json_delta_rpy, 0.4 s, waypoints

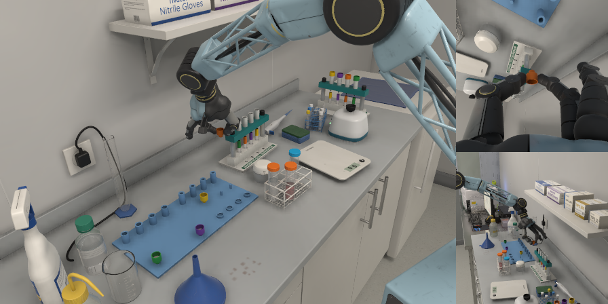R 817 214 1076, 35 -38 -86, 75 66 2, 18, tips 0 -22 175, 30 95 176, 0 19 178, -30 95 176. Base. Camera -105 710 1592, 76 -43 -50, -52 -85 -5

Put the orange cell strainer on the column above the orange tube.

{"arm": {"position": {"x": 32.3, "y": -94.4, "z": 34.6}, "rotation": {"roll": 0.0, "pitch": -0.7, "yaw": 12.2}, "grip": 0.02, "thumb": {"thumb_x": 0.0, "thumb_y": 7.8, "thumb_z": -2.6}, "index": {"index_x": 0.0, "index_y": -0.8, "index_z": 0.4}, "middle": {"middle_x": 0.0, "middle_y": -12.6, "middle_z": -4.7}, "ring": {"ring_x": 0.0, "ring_y": 0.8, "ring_z": -0.2}}, "base": {"forward": 0.1, "left": 0.0, "turn_left": 0.0}}
